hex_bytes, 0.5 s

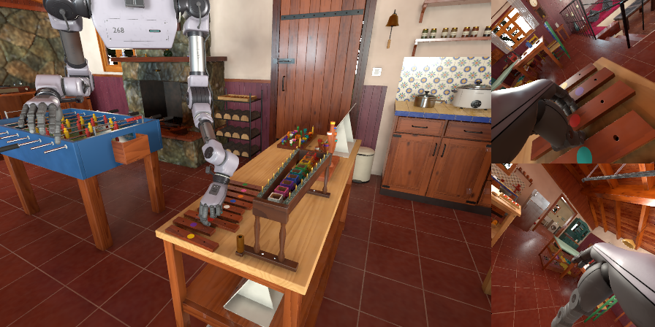R -552 205 719, 16 87 -47, 41 -49 -77, 96, tips 15 -12 123, 26 105 124, 5 106 125, -16 106 122, -40 102 103. L -135 559 823, 0 100 0, 46 0 89, 38, tips 15 -20 124, 23 -73 125, 5 -73 125, -11 -40 66, -27 -38 59. Base. Camera 574, 0 38 92, 100 1 0

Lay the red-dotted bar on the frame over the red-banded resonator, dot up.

800800800800800800000800800800800800800800800800800800800800800800800800800800800800D508057697E97FA8627F18008527F38028067F08037FE7EC800800800
